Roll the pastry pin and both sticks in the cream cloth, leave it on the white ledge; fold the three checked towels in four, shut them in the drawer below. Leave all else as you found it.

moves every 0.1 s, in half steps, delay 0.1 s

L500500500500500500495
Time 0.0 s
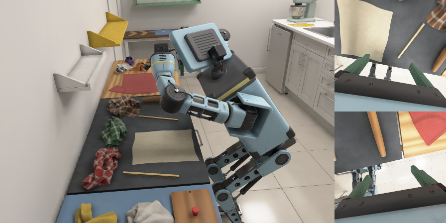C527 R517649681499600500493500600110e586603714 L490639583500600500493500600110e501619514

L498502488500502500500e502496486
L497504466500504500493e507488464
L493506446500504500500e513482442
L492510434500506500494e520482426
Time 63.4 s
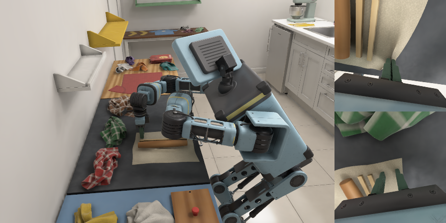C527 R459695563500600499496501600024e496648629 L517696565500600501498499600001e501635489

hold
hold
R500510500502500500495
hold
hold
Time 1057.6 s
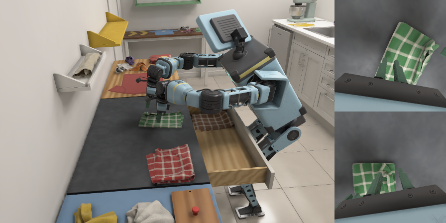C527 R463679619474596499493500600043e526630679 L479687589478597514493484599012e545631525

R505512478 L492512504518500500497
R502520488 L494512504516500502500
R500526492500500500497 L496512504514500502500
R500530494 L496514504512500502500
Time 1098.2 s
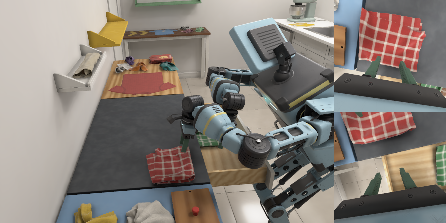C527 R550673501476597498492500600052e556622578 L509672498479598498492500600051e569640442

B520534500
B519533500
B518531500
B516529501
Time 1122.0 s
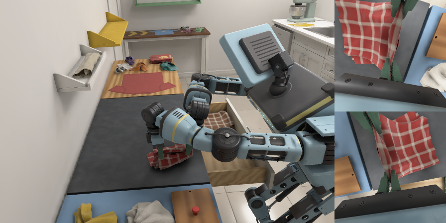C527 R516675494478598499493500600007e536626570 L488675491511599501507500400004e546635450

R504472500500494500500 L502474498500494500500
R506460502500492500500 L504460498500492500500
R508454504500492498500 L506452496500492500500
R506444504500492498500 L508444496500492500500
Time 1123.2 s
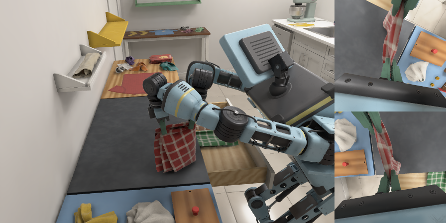C527 R520640496480598494475500597007e540609571 L492640489511599503525500403004e550613452

R504474502500494498500 L504474498500494500500
R502486500 L502488498
L500496498500498500500
hold
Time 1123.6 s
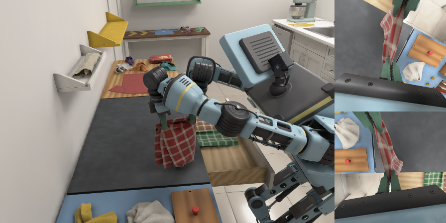C527 R520638496480598494473500596007e541608571 L493638489511599503527500404004e551611453

hold
hold
hold
hold
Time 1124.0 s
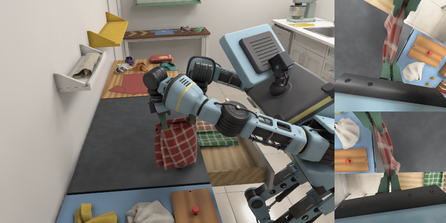C527 R520638496480598494473500596007e541608571 L493638489511599503527500404004e551611453

hold
hold
hold
hold
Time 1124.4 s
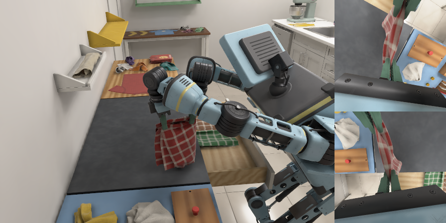C527 R520638496480598494473500596007e541608571 L493638489511599503527500404004e551611453

hold
hold
hold
hold
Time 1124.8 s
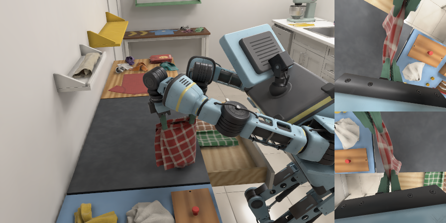C527 R520638496480598494473500596007e541608571 L493638489511599503527500404004e551611453

hold
hold
hold
hold
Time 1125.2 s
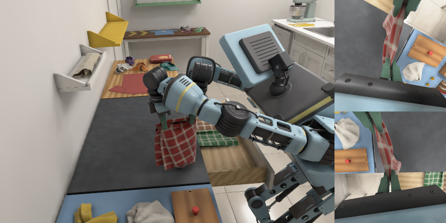C527 R520638496480598494473500596007e541608571 L493638489511599503527500404004e551611453

hold
R500492500
R498486500500500502500
R498480500
R496476500500500502500
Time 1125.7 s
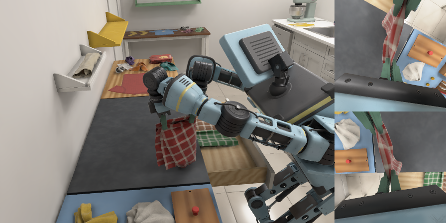C527 R519636496479598494473500596006e541606571 L493638489511599503527500404004e551611453

R496474498500500502500
R496474498500500502500
R498478498
R498484500498500502500
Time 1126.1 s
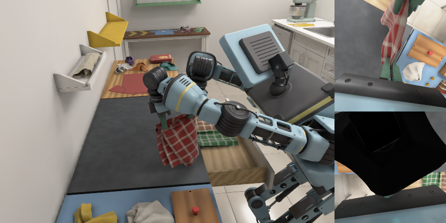C527 R518630495478597494473500596006e542604569 L493638489511599503527500404004e551611453

R500492500
R500496500500500502500
hold
R502500500
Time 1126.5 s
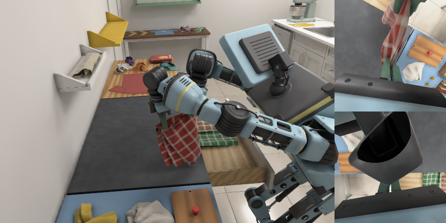C527 R518629495477597493473500596006e543603569 L493638489511599503527500404004e551611453

hold
hold
hold
hold
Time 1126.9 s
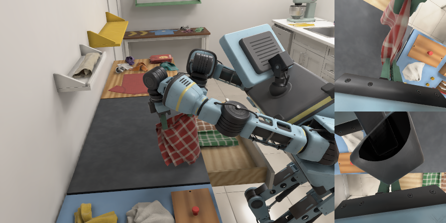C527 R518629495477597493473500596006e543603569 L493638489511599503527500404004e551611453

hold
hold
hold
hold
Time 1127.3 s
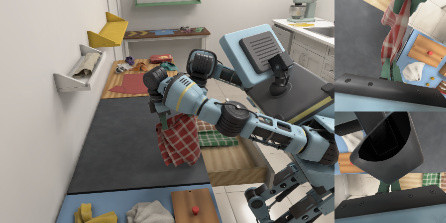C527 R518629495477597493473500596006e543603569 L493638489511599503527500404004e551611453

hold
hold
hold
hold
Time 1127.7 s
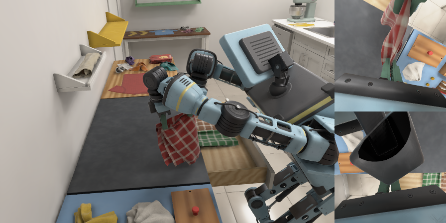C527 R518629495477597493473500596006e543603569 L493638489511599503527500404004e551611453

hold
hold
hold
R506500508500486498500 L504498500500486500500
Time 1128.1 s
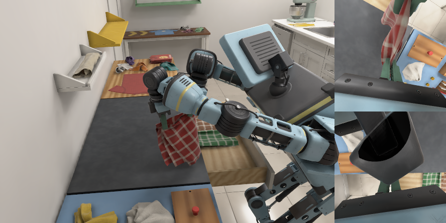C527 R518629495477597493473500596006e543603569 L493638489511599503527500404004e551611453

R510502514502470498500e499502524 L510494500500472500500
R511502522502466498500e503494534 L516490500502466498500e501490462
R513502526502468496500e505490538 L522488503502466498500e505484458
R513502528502468496500e503498538 L526486503502466498500e505484456
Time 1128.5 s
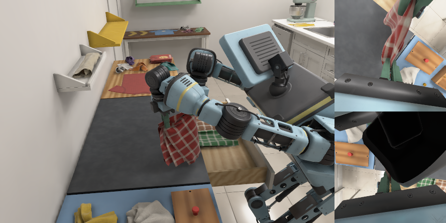C527 R520629500481598490452500588006e543603576 L496636489511599506548500412004e551609446

R513502530502466498500 L530486503502468498500e507482456
R513504532502466496500 L532486503502466496500e511478458
R513504534502468496500 L534486505502466496500
R513504532502468496500 L534486505502466498500
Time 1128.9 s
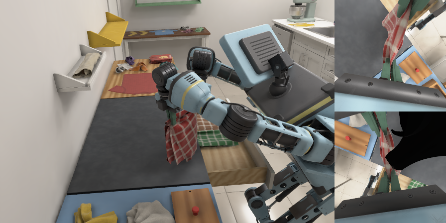C527 R523630507485598486431499572006e543605584 L503633490510599510569500427004e553605437

R511504530502468496500 L534488503504466498500
R509502528504468496500e507498528 L534490503504468498500
R507500526504468496500e511488526 L532494503502468496500
R505500522502466498500e507498524 L534496505500466498500
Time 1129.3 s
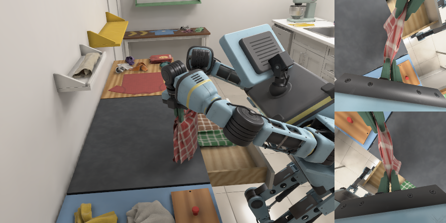C527 R526631513491599485415500553006e544606590 L510631490509599514585500447004e554604429

R503500522500466498500e503506522 L534498507500466500500
R501500522500468498500e502512520 L538500509500466500500
R501500522500468500500 L540500511502466498500
R502500520500468500500 L540498513502466498500
